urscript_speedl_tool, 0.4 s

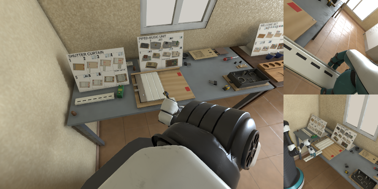R 252 724 343, 4 100 -1, 98 -4 20, 53, tips 15 13 124, 23 82 126, 6 82 126, -10 43 56, -22 42 51. Base. Head -42 54. Camera 1542, 0 81 59, 100 0 0

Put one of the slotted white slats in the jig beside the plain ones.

speedl(in_tool([0.030, -0.002, 0.017, 0.00, 0.00, 0.00]), a=5)
rq_move(153)
set_thumb([0.000, 0.000, 0.000])
set_index([0.000, 0.000, 0.000])
set_middle([0.000, 0.000, 0.000])
set_ring([0.000, 0.000, 0.000])
set_little([0.000, 0.000, 0.000])
set_base([0.000, 0.000, 0.000])
set_head([0.00, 0.00])
